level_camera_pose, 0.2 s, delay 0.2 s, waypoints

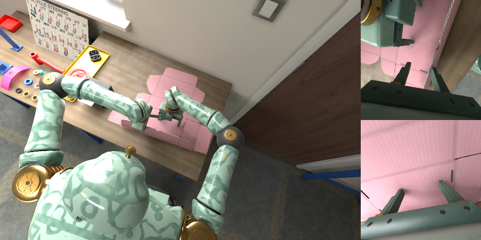R 29 845 327, -5 99 -16, 95 0 -31, 89. L -84 777 298, 6 98 20, -29 21 -93, 50. Base. Camera 1641, 9 93 37, 99 -10 0
R507711332495599484595500469089 L479694324506598520471521407050 B500500500

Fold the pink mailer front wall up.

R507715331495598483595499468090 L480697328506598517471518406044
